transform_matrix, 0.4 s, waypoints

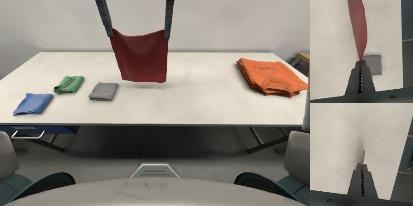R 644 -53 1115, 0 0 -100, -100 0 0, 3. L 643 192 1122, 0 0 -100, -100 -1 0, 3. Base. Head 0 52. Camera 131 1 1288, 61 0 -79, 0 -100 0
right matrix: 0.003 -1.000 0.003 0.644 -1.000 -0.003 0.000 -0.053 0.000 -0.003 -1.000 1.115; gripper: 0.003
left matrix: 0.010 -1.000 0.002 0.643 -1.000 -0.010 -0.002 0.192 0.002 -0.002 -1.000 1.122; gripper: 0.003
base: 0.000 0.000 0.000
head: 0.000 0.907

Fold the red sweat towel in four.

right matrix: 0.004 -1.000 0.001 0.678 -1.000 -0.004 0.009 -0.057 -0.009 -0.001 -1.000 1.110; gripper: 0.001
left matrix: 0.007 -1.000 0.002 0.676 -1.000 -0.007 -0.003 0.194 0.003 -0.002 -1.000 1.115; gripper: 0.000
